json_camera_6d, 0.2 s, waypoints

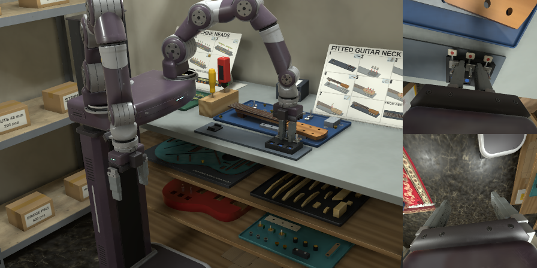R -199 151 1427, 5 92 39, 61 -33 72, 94. L 306 10 1813, 4 92 39, 76 23 -61, 26. Base. Camera 767, -5 -92 -39
{"right": {"position": [-0.199, 0.151, 1.427], "rotation": [-0.793, -0.202, 0.575, 0.608, -0.334, 0.720], "gripper": 0.094}, "left": {"position": [0.306, 0.010, 1.813], "rotation": [0.645, -0.321, 0.693, 0.763, 0.226, -0.606], "gripper": 0.026}, "base": [0.000, 0.000, 0.000]}

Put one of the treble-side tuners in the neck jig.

{"right": {"position": [-0.199, 0.151, 1.427], "rotation": [-0.793, -0.201, 0.575, 0.608, -0.334, 0.720], "gripper": 0.094}, "left": {"position": [0.307, -0.001, 1.809], "rotation": [0.645, -0.322, 0.693, 0.763, 0.224, -0.606], "gripper": 0.035}, "base": [0.000, 0.000, 0.000]}
